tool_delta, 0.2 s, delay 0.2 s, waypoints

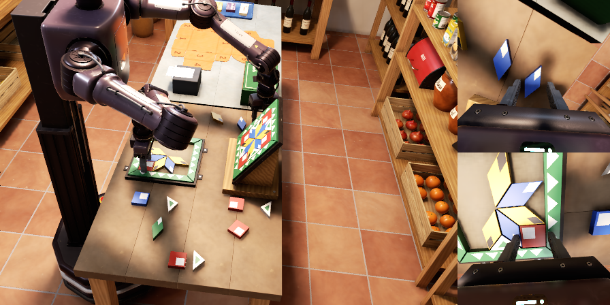R -212 1040 1064, 0 100 0, -9 0 -100, 55. L 206 1028 1327, 0 100 0, 96 0 27, 50. Base. Camera 1073, 5 67 74, 100 -7 0

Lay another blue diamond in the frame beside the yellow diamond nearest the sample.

R526522478500500513488 L500500500500501500500 B499500500
